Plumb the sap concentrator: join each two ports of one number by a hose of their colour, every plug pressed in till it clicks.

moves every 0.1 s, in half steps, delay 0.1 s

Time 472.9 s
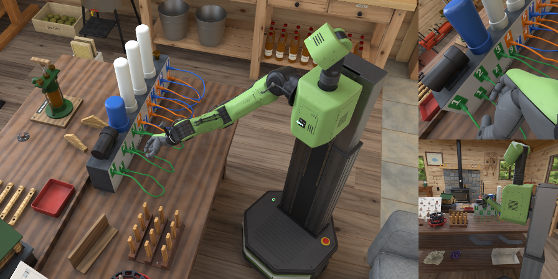C550 R434837510436557448471544585018t517524606i517569608m506544574r490540566e515833562

done
